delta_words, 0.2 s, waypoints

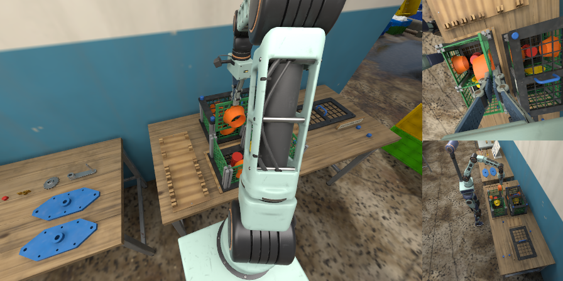R 105 436 592, 0 100 -1, -33 1 94, 4. Base. Head -20 50. Camera 819, 0 77 64, 100 0 0

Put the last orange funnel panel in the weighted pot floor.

R right 1 down 19 away 1 tipaway 0 close 4 B500500500
